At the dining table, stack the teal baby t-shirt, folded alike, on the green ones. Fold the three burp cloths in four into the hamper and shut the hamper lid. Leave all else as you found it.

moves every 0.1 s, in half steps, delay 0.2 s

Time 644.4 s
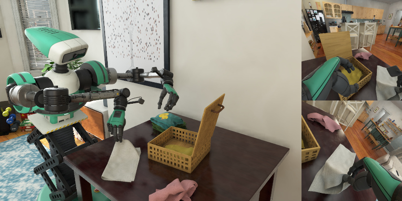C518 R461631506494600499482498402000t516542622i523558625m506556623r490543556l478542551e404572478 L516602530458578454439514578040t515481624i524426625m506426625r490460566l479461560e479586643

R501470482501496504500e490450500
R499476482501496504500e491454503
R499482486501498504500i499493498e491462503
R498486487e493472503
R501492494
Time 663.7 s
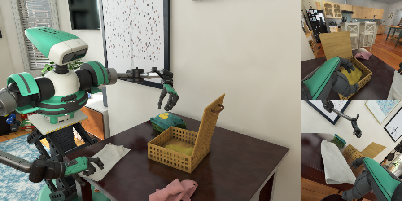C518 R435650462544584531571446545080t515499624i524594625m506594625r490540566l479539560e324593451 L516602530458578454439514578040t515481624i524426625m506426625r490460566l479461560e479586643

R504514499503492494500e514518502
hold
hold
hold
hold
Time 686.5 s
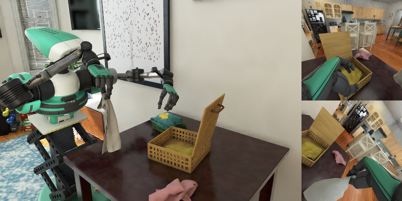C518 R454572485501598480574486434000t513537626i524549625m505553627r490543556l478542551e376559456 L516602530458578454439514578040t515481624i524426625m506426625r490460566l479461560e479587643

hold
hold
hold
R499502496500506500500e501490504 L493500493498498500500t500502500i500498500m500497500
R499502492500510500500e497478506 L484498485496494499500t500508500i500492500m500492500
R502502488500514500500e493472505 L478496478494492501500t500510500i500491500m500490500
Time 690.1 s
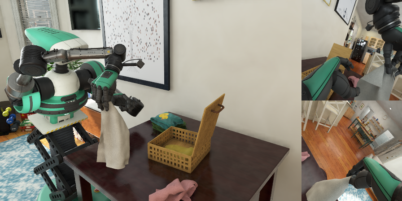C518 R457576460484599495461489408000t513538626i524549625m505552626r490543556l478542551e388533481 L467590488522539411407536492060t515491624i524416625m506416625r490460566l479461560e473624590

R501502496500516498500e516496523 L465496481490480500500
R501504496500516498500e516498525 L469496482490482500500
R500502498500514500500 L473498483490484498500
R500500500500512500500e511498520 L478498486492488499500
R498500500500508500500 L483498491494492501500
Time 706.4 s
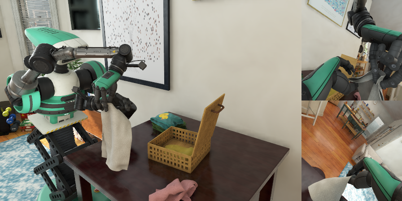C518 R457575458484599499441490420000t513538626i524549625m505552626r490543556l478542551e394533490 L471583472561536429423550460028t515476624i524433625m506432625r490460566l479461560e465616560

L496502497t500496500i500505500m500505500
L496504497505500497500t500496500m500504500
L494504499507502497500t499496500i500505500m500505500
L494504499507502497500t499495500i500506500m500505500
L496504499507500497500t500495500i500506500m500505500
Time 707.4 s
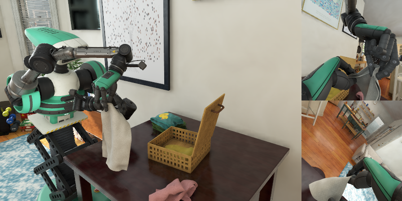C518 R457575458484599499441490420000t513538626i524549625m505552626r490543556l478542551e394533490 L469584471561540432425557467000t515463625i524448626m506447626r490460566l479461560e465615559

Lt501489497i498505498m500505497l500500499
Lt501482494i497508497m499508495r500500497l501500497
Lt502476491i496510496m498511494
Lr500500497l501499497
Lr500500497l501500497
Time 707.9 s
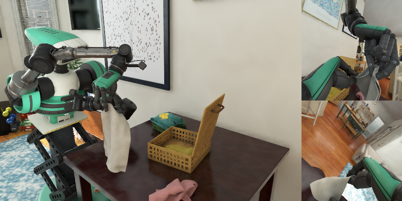C518 R457575458484599499441490420000t513538626i524549625m505552626r490543556l478542551e394533490 L469584471561540432425557467000t515463626i525452625m507450626r490460565l479461558e465615559

Lr500500497l500500498
Lr500500497l500500498
Lr500500497l500500498
Ll500499498
Lr500499498l500499498
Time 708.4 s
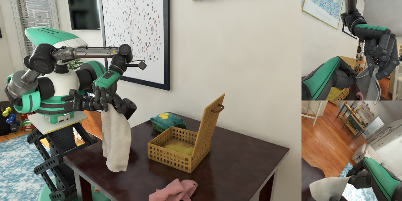C518 R457575458484599499441490420000t513538626i524549625m505552626r490543556l478542551e394533490 L469584471561540432425557466000t514462625i525452625m503452626r490460560l479461554e465615559

L500502500500502500500
R500500500500496498500 L500500500500504502500r500499498l500499499
R500498500501492496500 L502498500500506502500r499499499l500499499
R498496502499488494500 L504496503502510502500
R500494502500486490500e472482485 L505494505501516504500r500499499l500499499
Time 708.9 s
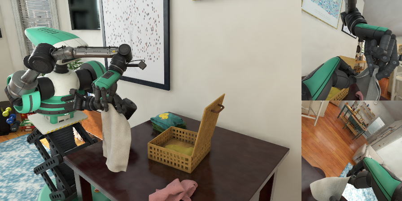C518 R457575458485599499442490419000t513538626i524549625m505552626r490543556l478542551e394532490 L469584471560540431424557468000t514462625i525452625m503452626r490459557l479459552e465615560

R502492502500482488500 L507492505501518504500r500498499
R502492502498480487500e465484480 L509492506503520505500e524496525
R502492502498480487500e466488476 L511492508503520505500e526494527
R505492505500478488500e467490478 L513492508501520504500
R505492505500478488500 L515492509501520506500
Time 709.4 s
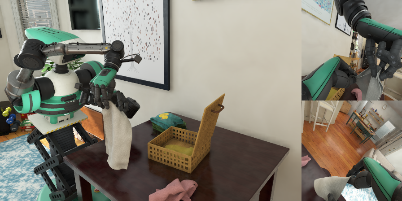C518 R458573459494600497454494412000t513538626i524549625m505552626r490543556l478542551e386528485 L470582471548544424418554480000t514462625i525452625m503452626r490457556l478458551e469616565

R505492505500480488500 L514490511503520507500
R507492505499480486500e470500474 L514490513503520505500
R507494507499478486500e471504470 L516490513501520504500
R507494505500478488500e471498479 L516492511501520504500
R509492506500478488500 L516490511503520507500
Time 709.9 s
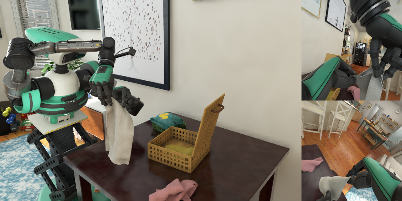C518 R460571460508600496474499403000t513538626i524549625m505552626r490543556l478542551e378526479 L474579474528548417413550499000t514462625i525452625m503452626r490457556l478458551e475616574

R509492508499480486500 L518490513503520507500
R509494508499480486500 L518490515501520504500
R509494508498478487500 L520490514503520505500
R511494508498478489500 L520490514505518505500
R512494510494480489500e485512481 L522486516507516505500
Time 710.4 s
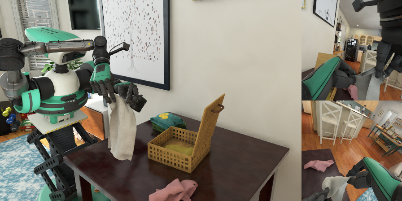C518 R463569462520598498492500400000t513538626i524549625m505552626r490543556l478542551e370526474 L477576477512550414412545515000t514461625i525451625m503452626r490457556l478458551e479615585

R514494513492480488500e489514482 L523484516511516506500
R518496513492480490500 L525484519511516508500
R520494516490480490500 L527482521511516508500
R521494520490480490500 L528482523513516506500
R521492520490480490500 L530482524511514506500e518464522
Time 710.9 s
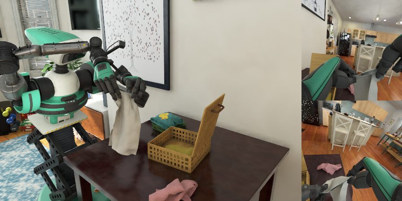C518 R468566465530595498512494401000t513538626i524549625m505552626r490543556l478542551e367528470 L482572481495557418413538532000t514461625i525451625m503452626r490457556l478458551e483610592

R516496513493486493500 L521488518508510503500e512474514
Le506488503
hold
hold
R498502500
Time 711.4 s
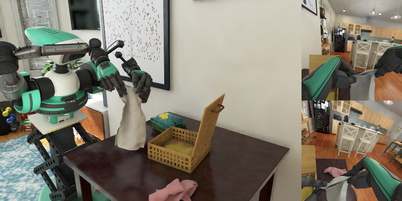C518 R473565469537593496525486404000t513538626i524549625m505552626r490543556l478542551e366528469 L487568486484563424416531544000t514461625i525451625m503452626r490457556l478458551e486605596

R502502502500498498500 L505500505502502502500
R512498512495490495500 L518492513506508503500
R523496520491482492500 L528484523509512506500
R528496523490480490500 L534482528511514506500
R528496523490480488500e502498502 L534484528511516506500
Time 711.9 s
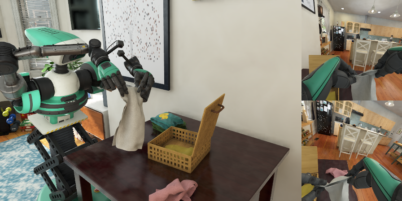C518 R474564470539592496527484405000t513538626i524549625m505552626r490543556l478542551e366528469 L489568487481564426417529547000t514461625i525451625m503452626r490457556l478458551e487604597

R528498523492480488500e502498502 L534486528511518506500
R528500523492478490500e504500501 L534488528511516506500
R528502523490478490500 L534490526511516508500
R526500523490480490500 L532492526513514506500
R527502521489484494500 L530496526514510499500
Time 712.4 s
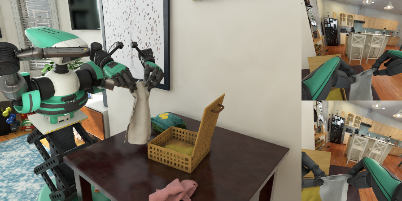C518 R483563477549587497544472415000t513538626i524550625m505552626r490543556l478542551e367529469 L498563495466570438424518562000t514461625i526451625m503452626r490457556l478458551e489598599

R529502521488488500500 L528496525518506491500
R529502521489492502500 L528496525519504485500
R528504523489494504500 L528496523519502483500
R528504523489492506500e530492526 L526498523519500485500
R531504522487492504500 L526498523521500485500
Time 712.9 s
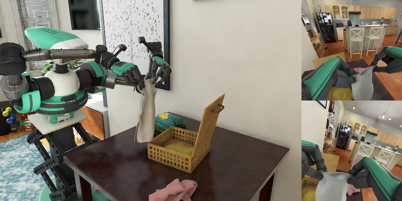C518 R490562483552585495553463424000t513538626i524550626m505552626r490543556l478542551e372529471 L505562501465579450429511569000t514461625i526451625m503452626r490457556l478458551e491591598

R530504524487494504500 L526498523521502483500
R530506524489494504500e534512516 L527500521519502483500
R530506524489492504500e535518510 L529500521519502485500
R531508522487492506500 L529500521519502485500
R530506524487492506500 L527498521519500483500
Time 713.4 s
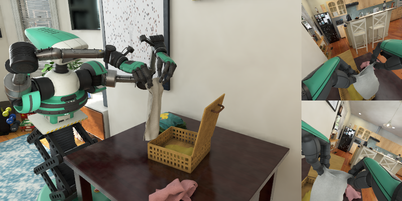C518 R498563489548587489560458432000t513538626i524550626m505552626r490543556l478542551e381530477 L513562508477591467431509572000t514461625i526451625m503452626r490457556l478458551e492583597

R530508526487492504500 L526500523521500483500
R532508526487492504500 L526500523521502485500
R532508524489494504500 L527500521519502485500
R529510521489494504500 L525500519517500485500
R525510521491494504500 L522500516515500486500
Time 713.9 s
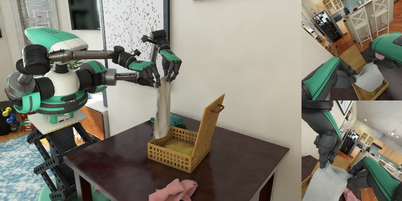C518 R507565496545587481567453442000t513538626i524550626m505552626r490543556l478542551e389533483 L522561515491599487433504574000t514461625i526451625m503452626r490457556l478458551e492577596

R520508516493496503500e524518512 L516502513512502490500
R512506510494496501500e514516502 L510502510509502494500
R505506505 L505502505
R502502502
hold
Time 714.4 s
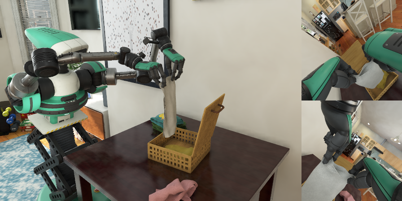C518 R513566501543587477571452449000t513538626i524550626m505552626r490543556l478542551e396536487 L527561519501600499434501575000t514461625i526451625m503452626r490457556l478458551e492573596

hold
hold
hold
hold
hold
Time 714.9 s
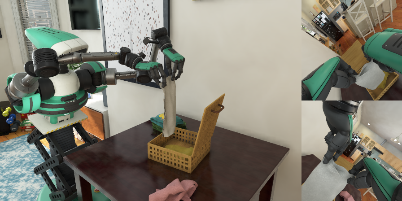C518 R513566501543587477571451449000t513538626i524550626m505552626r490543556l478542551e396537487 L527561519501600499434501575000t514461625i526451625m503452626r490457556l478458551e492573596

hold
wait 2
R494508499 L495506503
R490514500e500506490 L491514504
R486518501500502502500e501512486 L487520506
R483524503e497512483 L485524505
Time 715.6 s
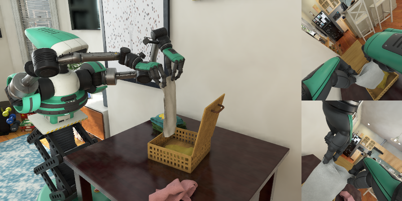C518 R513567501543587477571451449000t513538626i524550626m505552626r490543556l478542551e396537487 L527562519501600499434502575000t514461625i526451625m503452626r490457556l478458551e492573596

R486526501 L487526506
R486530499 L487530506500498500500
R488530500 L489530504
R490532498498500502500 L493532503
R496534497 L497532504
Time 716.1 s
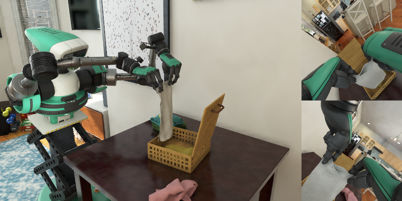C518 R509572501543587477571452448000t513538626i524550626m505552626r490543556l478542551e395540483 L523567520501600499433502575000t514461625i526451625m503452626r490457556l478458551e492578600

R498536498 L502534502
R503536494 L504536499
R506534491e504506501 L507534497500500498500e498506512
R508530491 L509530496
R508524489 L511524494
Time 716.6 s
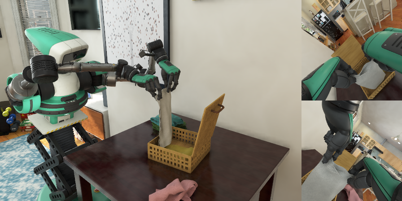C518 R508580501542588476571452449000t513538626i524550626m505552626r490543556l478542551e396543481 L522576520501600498433502574000t514461625i526451625m503452626r490457556l478458551e492583603

R513520486500498500500 L516520491
R517516485500494500500 L520516489
R524516482500494500500 L525514486
R526512480500496500500 L529512485
R528510481500496500500 L529510485
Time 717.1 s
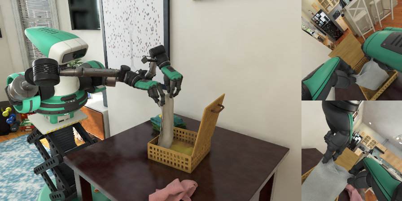C518 R511587499542588477572452450000t513538626i524550626m505552626r490543556l478542551e398545481 L526582517502600499433502574000t514461625i526451625m503452626r490457556l478458551e492584603

R526506482498496500500 L529508487
R521504483498496500500 L524504488
R517504487 L520502491
R510502492
hold
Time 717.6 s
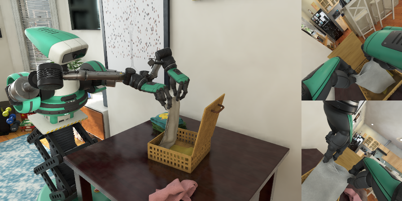C518 R518589494543588478574452453000t513538626i524551626m505552626r490543556l478542551e400550481 L533584513501600499433502574000t514461625i526451625m503452626r490457556l478458551e492584598

hold
hold
hold
hold
L502502502
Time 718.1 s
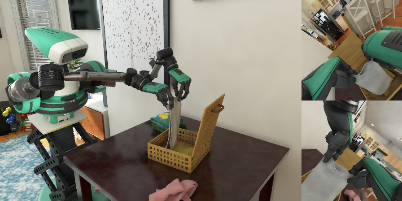C518 R520589494543588479574452453000t513538626i524551626m505552626r490543556l478542551e401551482 L534584512502600499433502574000t514461625i526451625m503452626r490457556l478458551e491584597

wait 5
R503504494500498500500e501508494 L506504499
R510508492e501518494 L511508496
R514512488500496498500e505524493 L516512493
R519512487500494498500e507524495 L520514491
R519516485500494500500e505528495 L522518490
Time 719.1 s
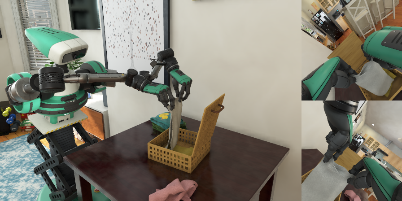C518 R521590493544588479575452454000t513538626i524551626m505552626r490543556l478542551e402553481 L535585511502600499433502574000t514461625i526451625m503452626r490457556l478458551e491584597

R521518485500494500500e511534498 L522518490
R521518485500494498500e509536497 L522520490500500500500
R521520485500492498500e509536497 L522522490
R519520485498492500500e508536499 L522522490
R519524485498494500500e508536503 L520524489
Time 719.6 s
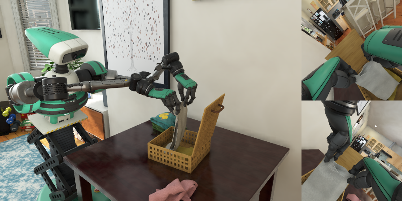C518 R527594490545587482577452458000t513538626i524551626m505552626r490543556l478542551e404562480 L541590508501600499433502574000t514461625i526451625m503452626r490457556l478458551e491584593

R519522485500494498500 L520522489
R517522487500494498500 L518524491
R517524487500496500500 L518526491
R517526487500496500500 L520526491
R517526487498496500500 L518528491
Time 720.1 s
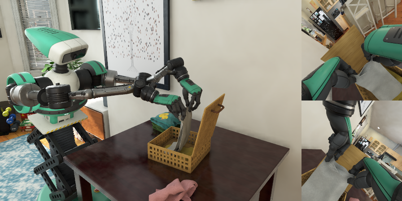C518 R532600486546587485579452463000t513538626i524551626m505552626r490543556l478542551e406570481 L546596505501600499433502574000t514461625i526451625m503452626r490457556l478458551e491585590

R515528486498496500500 L516528493500500500500
R512526490500496498500 L516526493
R510522492500496498500 L513526494
R508520491500496500500 L509522496
R507516493 L507516497
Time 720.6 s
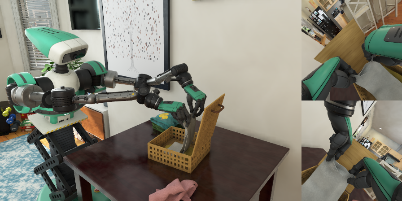C518 R536607484547587487581451466000t514538626i524551626m505552626r490543556l478542551e409575485 L550602502501600499433502574000t514461625i526451625m503452626r490457556l478458551e490586586

L506510501
hold
hold
L500502502
hold
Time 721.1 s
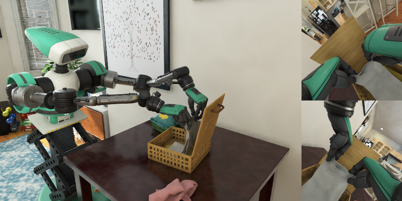C518 R537609483547587487581452467000t514538626i524551626m505552626r490543556l478542551e410576487 L552605502501600499433502574000t514461625i526451625m503452626r490457556l478458551e489587585

hold
R501506496 L502508502
R501512496500498500500 L500514502498502500500
R501518496 L500520502
R499518496500498502500 L500524502496502501500
R498518498499496504500 L500526502496504501500
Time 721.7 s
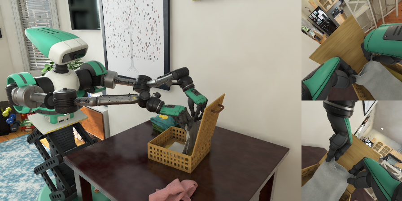C518 R537610483547587487581452467000t514538626i524551626m505552626r490543556l478542551e410577487 L551606502501600498433502574000t514461625i526451625m503452626r490457556l478458551e489588586

R496518499501496504500 L497522506496504501500
R489516504503494505500 L492520511495506503500
R482512509503494507500 L485518516493508505500
R477510512503494507500 L478518518493508505500
R477510516503494507500 L478516522495508505500
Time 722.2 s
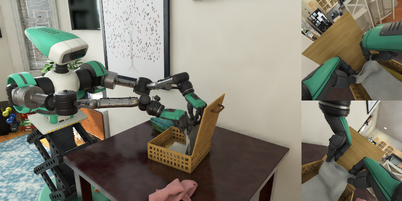C518 R536615483544589490584455470000t514538626i524551626m505552626r490543556l478542551e410579487 L550612502500600494436504577000t514461625i526451625m503452626r490457556l478458551e489592589

R477512514503494507500e486488475 L478518520495508505500e502508535
R477512512503494507500 L480518519495508505500
R479514513503496507500 L483520517497506506500
R482514511503498507500 L483522517497506506500
R482516509503498507500 L483524517497506506500
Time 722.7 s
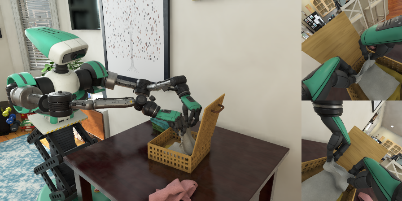C518 R530618488539592495588461474000t514538626i524551626m505552626r490543556l478542551e406578480 L544616506495599489442506581000t514461625i526451625m503452626r490457556l478458551e489597599

R482518509503496507500 L485522518497506506500
R482518509503496507500 L485522516497506506500
R482518509501498506500 L485524514497506506500
R484520509501498506500 L487524514497506506500
R486522508501498506500 L487526514497506504500
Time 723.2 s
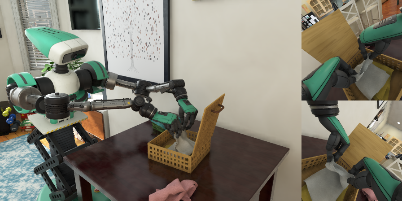C518 R526622491535594498591466475000t514538625i524552626m505552626r490543556l478542551e404579478 L540621510490599487445506583000t514461625i526450626m503452626r490457556l478458551e488600605

R487522506501498506500 L487528514
R487522506501500506500 L490526512500502502500
R489524506 L490526512499502504500
R489526504499500504500 L490528510500504502500
R489528504499498504500 L492530511500504502500
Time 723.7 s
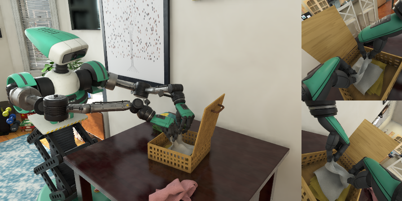C518 R522628494529596499593472476000t514538625i524552626m505552626r490543556l478542551e403581476 L536628513486598485449506586000t514461625i526450626m503452626r490457556l478458551e487603610

R489528504501498504500 L492530511500502502500
R491526503501500504500e500498500 L494528509500502502500
R494524501499500504500 L494526509
R496520501 L497522508
R496518499500500502500 L497518506500502500500
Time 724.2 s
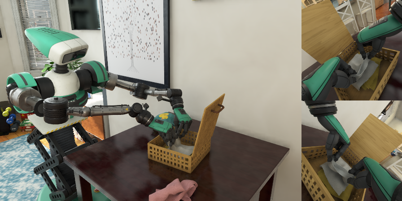C518 R519635496525597500594476476000t514538625i524552626m505552626r490543556l478542551e403583476 L533635515483597485451505587000t514461625i526450626m503452626r490457556l478458551e485606613

R496510497
hold
L502502502500500500500
hold
R500502500 L500502500
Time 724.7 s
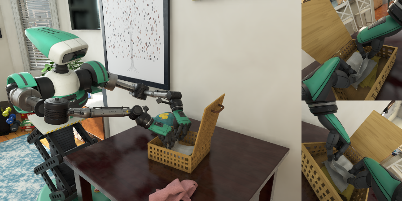C518 R518638497524597499594477477000t514538626i524552626m505552626r490543556l478542551e403584477 L532638515483597484452505587000t514461625i526450626m503452626r490457556l478458551e484607614

hold
hold
hold
R500502500 L500502500
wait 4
R498500498t503518494i498491497m501494496r500500501l500499501 L500502502t502483494i496507497m503506496r500500501l500501501
Rt502503498i500504500m501505499r500500503 L501502504t501498498i499494501m503495499r500500503l500500503
R498500498t501488499i501516500m501517499r500498507l501497505 L501504506t501513499i499483500m502480500r500502507l501502507
